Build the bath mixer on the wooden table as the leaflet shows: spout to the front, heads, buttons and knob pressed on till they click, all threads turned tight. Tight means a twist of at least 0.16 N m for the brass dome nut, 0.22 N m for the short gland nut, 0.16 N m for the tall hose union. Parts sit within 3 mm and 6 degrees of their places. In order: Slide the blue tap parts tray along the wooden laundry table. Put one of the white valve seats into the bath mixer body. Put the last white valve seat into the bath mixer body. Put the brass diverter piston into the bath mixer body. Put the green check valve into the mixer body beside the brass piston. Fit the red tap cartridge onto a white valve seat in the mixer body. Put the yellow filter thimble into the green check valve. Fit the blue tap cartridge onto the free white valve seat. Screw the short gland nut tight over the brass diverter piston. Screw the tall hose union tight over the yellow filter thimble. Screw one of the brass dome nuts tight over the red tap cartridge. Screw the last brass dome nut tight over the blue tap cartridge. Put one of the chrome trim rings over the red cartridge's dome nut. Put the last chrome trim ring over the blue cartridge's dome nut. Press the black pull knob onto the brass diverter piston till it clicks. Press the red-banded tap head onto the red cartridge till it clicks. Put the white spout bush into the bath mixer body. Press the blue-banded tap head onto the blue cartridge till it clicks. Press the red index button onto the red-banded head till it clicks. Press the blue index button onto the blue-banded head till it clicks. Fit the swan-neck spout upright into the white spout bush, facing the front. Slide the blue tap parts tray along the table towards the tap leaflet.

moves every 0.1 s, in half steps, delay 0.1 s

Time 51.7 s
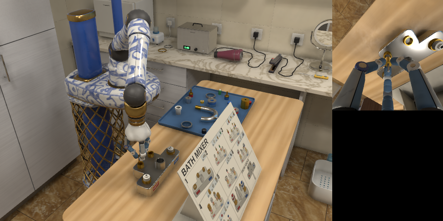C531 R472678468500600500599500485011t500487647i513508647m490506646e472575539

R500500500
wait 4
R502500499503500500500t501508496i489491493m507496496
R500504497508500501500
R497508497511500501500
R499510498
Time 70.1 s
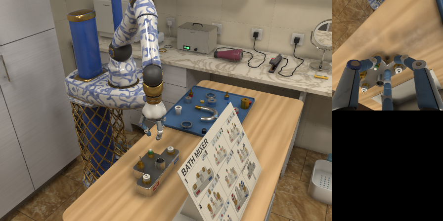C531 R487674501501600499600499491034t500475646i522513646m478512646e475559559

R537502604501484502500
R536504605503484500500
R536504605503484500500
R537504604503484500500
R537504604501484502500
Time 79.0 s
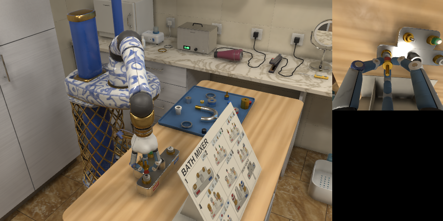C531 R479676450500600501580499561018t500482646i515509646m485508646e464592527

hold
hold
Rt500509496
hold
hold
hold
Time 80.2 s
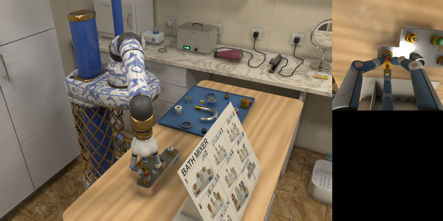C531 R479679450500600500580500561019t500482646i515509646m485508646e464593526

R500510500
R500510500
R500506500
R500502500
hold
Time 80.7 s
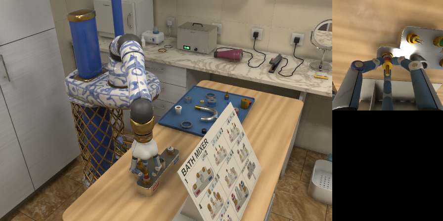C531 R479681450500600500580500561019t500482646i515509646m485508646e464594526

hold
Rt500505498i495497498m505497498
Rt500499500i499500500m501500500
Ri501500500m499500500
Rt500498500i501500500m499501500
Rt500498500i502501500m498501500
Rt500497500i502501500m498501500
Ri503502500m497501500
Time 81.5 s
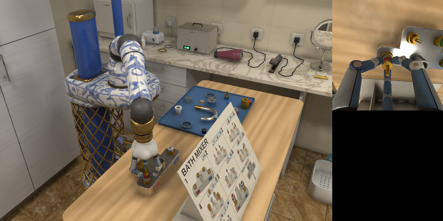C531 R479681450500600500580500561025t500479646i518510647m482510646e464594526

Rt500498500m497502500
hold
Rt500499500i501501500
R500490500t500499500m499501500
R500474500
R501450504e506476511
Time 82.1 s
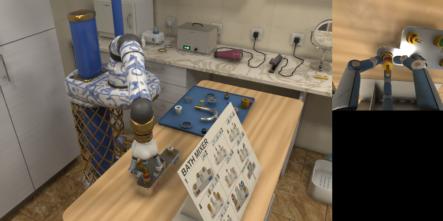C531 R479681450500600500580500561031t500476646i520512647m479512647e464594526

R505424509500498500500
R515418531501496502500
R525434562501492502500
R535460585500488500500
R541482598500488500500
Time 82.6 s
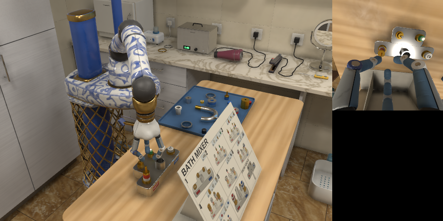C531 R482664456500600500578500563032t500476646i521512647m479512647e465580534

R542500603503488500500
R544510603503488500500
R543514601501488502500
R544514603501488502500
R544514603503488500500
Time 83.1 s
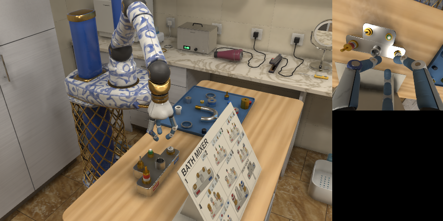C531 R493664483500600499570500571032t500476646i521512647m479512647e468562551

R542514600503488500500
R540514601503488500500
R540514601501488502500
R543514601501486502500e516480549
R542512600502488499500
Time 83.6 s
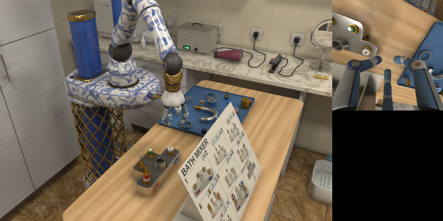C531 R505668510500600500562500579032t500476646i521512647m479512647e471554564

R542512600502488499500
R542514600501488502500
R542514600501488502500
R542514600502488499500
R542512600502488499500
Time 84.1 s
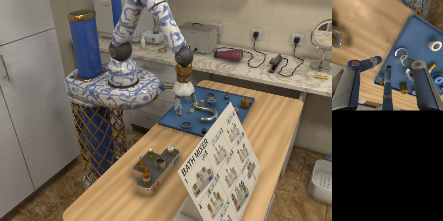C531 R517671537500600500552501585032t500476646i521512647m479512647e474550576

R542514600501488502500
R542514600501488502500
R543514601502488499500
R542512600502488499500
R542514600502488499500
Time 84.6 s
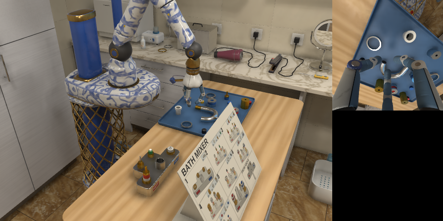C531 R528675564500600500543500590032t500476646i521512647m479512647e480550585

R543514599502488499500
R543514599500488500500
R539522597500488500500e540518543
R540532594502488499500e544526542
R533542579502490499500
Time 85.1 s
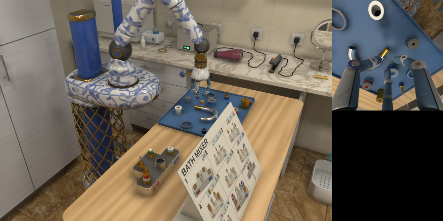C531 R539680591499600499532501595032t500476646i521512647m479512647e489554595

R525548557502490499500
R514544533
R507534515
R503520503
R500508500
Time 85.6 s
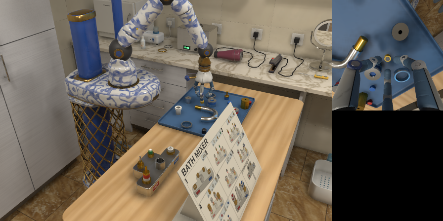C531 R545691604500600500526500597032t500476646i521512647m479512647e499561601

hold
hold
hold
hold
R499512498t500502500i497498499m502499499
R497526500t500505498i493495497m507496497
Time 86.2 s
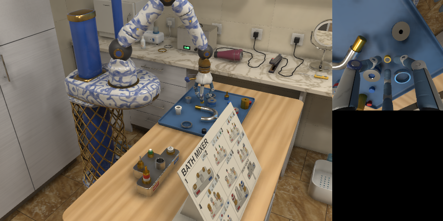C531 R545692605500600500526500597032t500476646i521512647m479512647e500562600

R499526498t500501499i497498499m502499499
R500518500t500499501i502501501m499501501
hold
Rt500499501
hold
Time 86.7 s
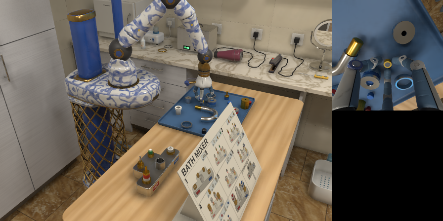C531 R545697604500600500526500597028t500478646i519511646m481511646e503565600

hold
Rt500505500i496498500m504498500
hold
R500502500t500505500i495497500m504497500
Rt500505500i495497500m504497500
Rt500505500m504498500
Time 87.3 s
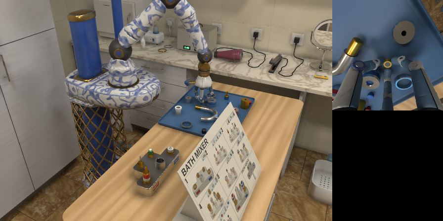C531 R545697604500600500526500597019t500483646i515509647m484509646e503565601

Rt500505500i495497500m504498500
Rt500502499i496498498m503498498
Rt500506497i491495495m509495495
Rt500510494i486492491m514492492
hold
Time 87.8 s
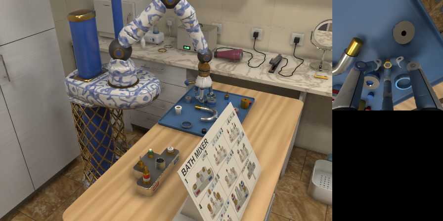C531 R545697604500600500526500597014t500485647i513507646m486508646e503565600

R500492500
R499474498i488494493
R493454488
R483436470500502500500
R470436444500508500500
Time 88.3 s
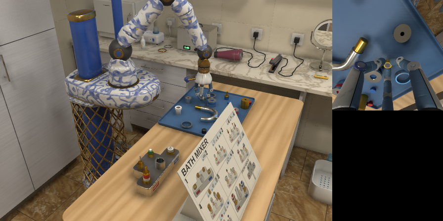C531 R544690603500600500526500597013t500486646i512507646m486508646e499561600

R460452422498518501500
R452472408500524503500
R448484403501524502500
R447490402500524500500
R448492401498524501500
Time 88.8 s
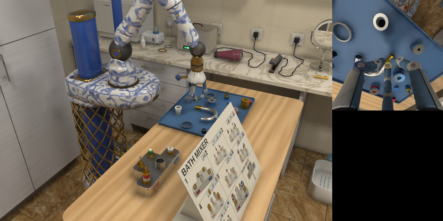C531 R532680580501600501543499590013t500486646i512507646m486508646e486552591

R448492401498524501500
R448494401500524503500e478494469
R448494401500526500500e481498469
R448492401500526500500
R447492399498524501500
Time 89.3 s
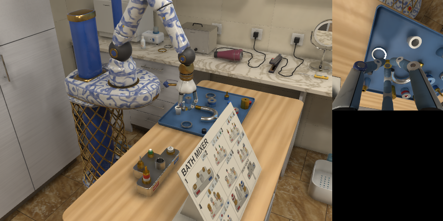C531 R518679554501600501562499578013t500486646i512507646m486508646e478550581

R448492401498524501500
R448494403498524501500
R448494401498526501500
R448494401498524501500
R448492401500524500500i488495494m514492492
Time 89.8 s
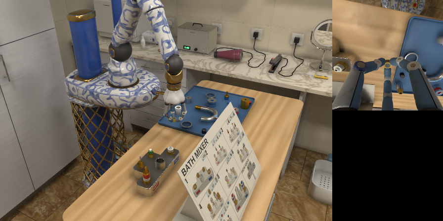C531 R504677527500600501579500562013t500486646i512507646m486508646e473552571

R448492401500524500500
R447494399497526500500
R448496401497526500500
R449496402498524501500
R453498410498522501500
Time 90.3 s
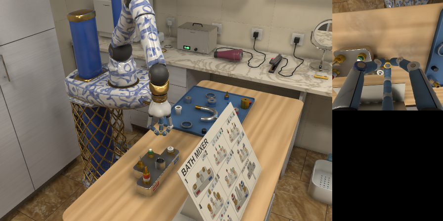C531 R490675500500600501591499542013t500486646i512507646m486508646e469557558

R458504423498518501500e499530460
R468510444499514498500
R484514467
R493512485
R499506496498500501500
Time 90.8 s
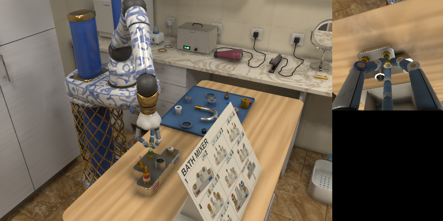C531 R481677484500600501595499531013t500486646i512507646m486508646e468564548

hold
hold
hold
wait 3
R498500501499500498500
R498502501496500495500
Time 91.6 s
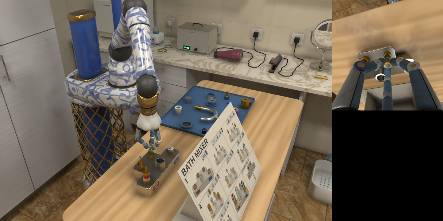C531 R481678484500600500595500531013t500486646i512507646m486508646e468565547

R498504501495500494500
R496506501
R497508500
R500508500
R500510500
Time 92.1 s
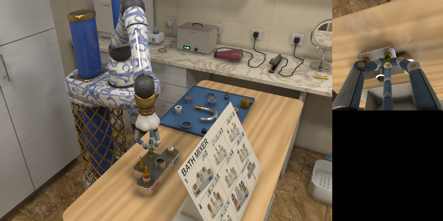C531 R481679484503600498595498531013t500486646i512507646m486508646e467564547

R500510500
R500510500
R500510500
R500508500
hold
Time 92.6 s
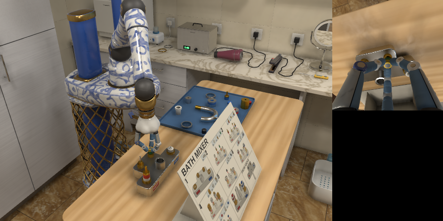C531 R481682484503600498595498531013t500486646i512507646m486508646e467566546

hold
hold
hold
R501502502
R501504502
hold
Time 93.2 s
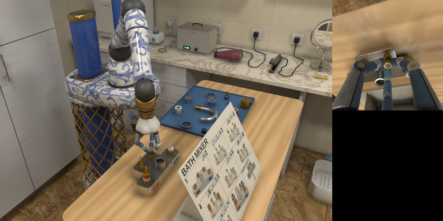C531 R481682484503600498595498531013t500486646i512507646m486508646e467566546

hold
R500500500
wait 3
Rt499507497i490495496m513493493
Rt500503498i496498498m505497497
Rt500499500i500500499m499500500
Rt500499500i501501500m499501500
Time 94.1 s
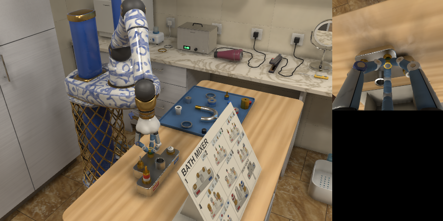C531 R481682484503600498595498531014t500486646i513508646m486508646e467566546

Rt500498500i501501500m499501500
Rt500498500i502501500m499501500
Rt500495500i504502500m496502500
Rt500492500i507504500m494504500
Rm495503500
Rt500496501i505502501
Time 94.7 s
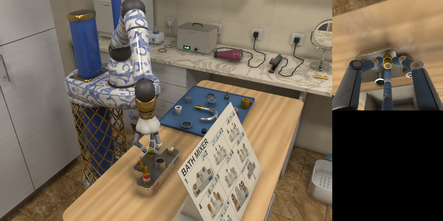C531 R481682484503600498595498531028t500478646i518511646m480511646e467566546

R500498500t500498501
R500486500
R503470503
R517458525
R536454548
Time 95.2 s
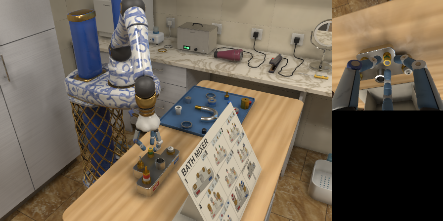C531 R481678485503600498595498531033t500475647i522512647m479512646e467564547

R552464571
R562480583501500502500
R566494588
R568500591
R568502591503500500500
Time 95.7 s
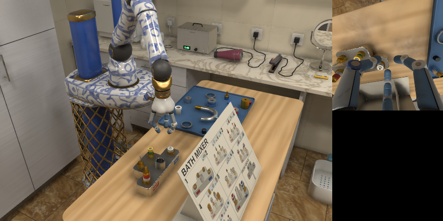C531 R497672506503600497595498531033t500475647i522512647m479512646e470555561

R567502590
R569502588
R568502591501500502500
R567502590
R567502590
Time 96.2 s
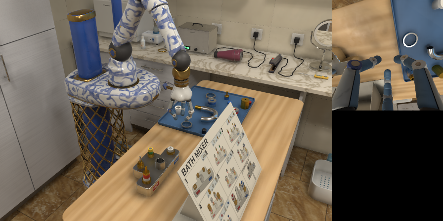C531 R515673530502600498595499531033t500475647i522512647m479512646e476552573

R567502590
R569502588503498500500e531504542
R569502588
R567502590
R567502590
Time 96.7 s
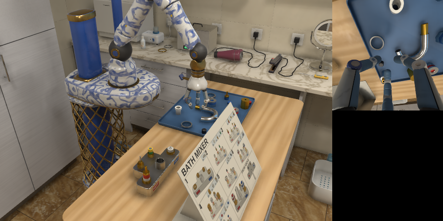C531 R534673554501600499595499531033t500475647i522512647m479512646e484553585

R567502590501500502500
R569502588
R567504590
R567502590
R567502590
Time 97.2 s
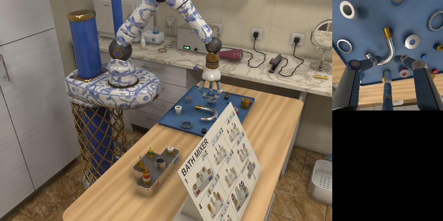C531 R552674578500600499595500531033t500475647i522512647m479512646e493557595

R569504588
R569504588
R566506588
R565512587
R557522574502500499500
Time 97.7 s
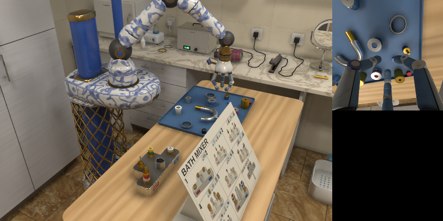C531 R570675603500600499595500531033t500475647i522512647m479512646e503565605

R545530559
R528530534
R513526516502500499500
R504514505
hold
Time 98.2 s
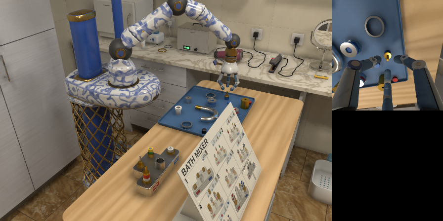C531 R579683614500600500595500531033t500475647i522512647m479512646e511575611

hold
R499500498
hold
hold
hold
R502514499
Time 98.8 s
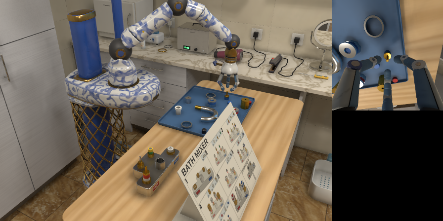C531 R579683614500600500595500531033t500475647i522512647m479512646e511575611

R500530497e510516510
R500540497e513522510
R500540500e514522504
R500534500e513520500
R500528500e510516500
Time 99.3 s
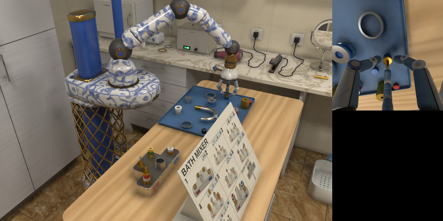C531 R579691613500600500595500531033t500475647i522512647m479512646e514579612

R500520500
R499514498
R499508498
hold
hold
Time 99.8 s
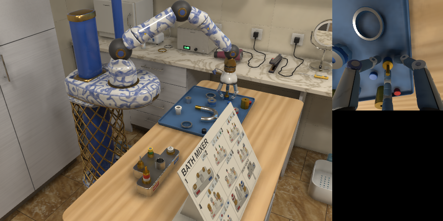C531 R579696613500600500595500531033t500475647i522512647m479512646e515582612

hold
Rt500505500i495498500m504498500
hold
Rt500506500i495497500m504498500
Rt500506500i495497500m504498500
Rt500505500i495497500m504498500
Rt500500499i499499499m504497500
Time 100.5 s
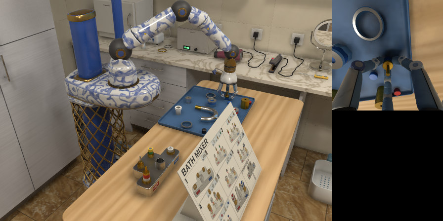C531 R579696613500600500595500531022t500481647i517510647m483510646e515582612

Rt500504498i495497497m504497498
Rt500510495i488493493m510494494
Rt500511495i487493493m511494493
Ri488493494m511494494
R500490500
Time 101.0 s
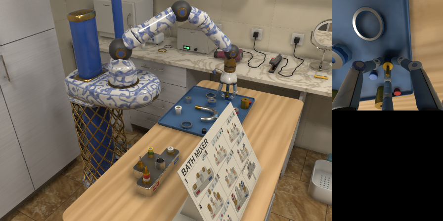C531 R579696613500600500595500531019t500483646i515509646m484509646e515582612

R500474500t500509496
R490458485
R474448462498500501500
R460450437
R450464419t500510496i488492494
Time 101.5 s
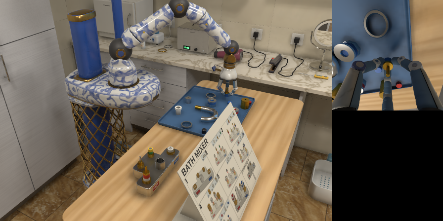C531 R577688610500600500595500531019t500483646i515509646m484509646e512576610

R444478412t500511495i486491492m513492493
R442486406t500512494i484490491m515491492
R442490406t500513494
R440490407t500511495i486492493m513493493
R440490407t500512495i485491492m515492492
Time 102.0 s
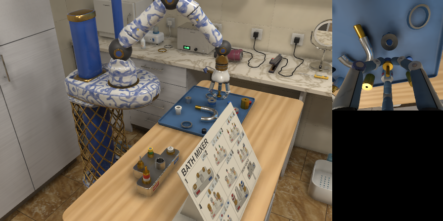C531 R562682586500600500595500531018t500483646i515509646m484509646e503565598

R440490407t500509496i489493494m511494494
R443492407
R443492407
R442490406500500500500
R440490407m511494495
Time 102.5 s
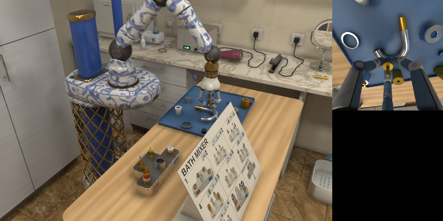C531 R546680561500600500595500531019t500483646i515509646m484509646e494559586

R443492407e477494462
R443492407e478496464
R443490407
R440490407
R440492407
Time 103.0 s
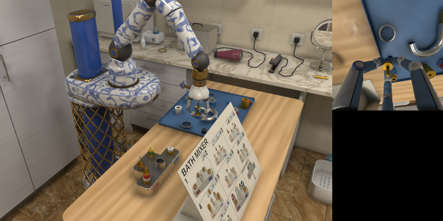C531 R531677536500600500595500531019t500483646i515509646m484509646e487557574

R442492406
R443490407500500500500
R443490407
R443492407
R443494410
